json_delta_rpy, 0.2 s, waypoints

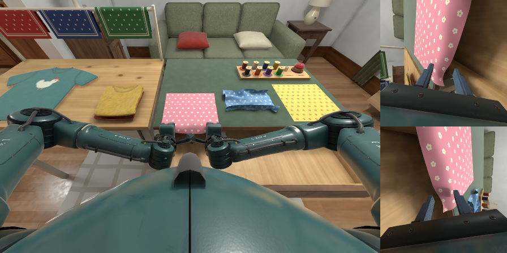R 442 -81 776, 81 0 -58, 58 0 81, 47. L 439 76 778, 82 0 -58, -58 0 -82, 47. Base. Head 0 52. Camera 104 0 1237, 62 0 -79, 0 -100 0

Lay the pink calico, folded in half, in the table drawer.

{"right": {"position": {"x": 8.3, "y": 0.1, "z": 1.4}, "rotation": {"roll": 0.0, "pitch": 0.1, "yaw": 0.1}, "grip": 0.35}, "left": {"position": {"x": 8.7, "y": 0.6, "z": 0.6}, "rotation": {"roll": 0.0, "pitch": 0.1, "yaw": 0.0}, "grip": 0.36}, "base": {"forward": 0.0, "left": -0.1, "turn_left": 0.0}}
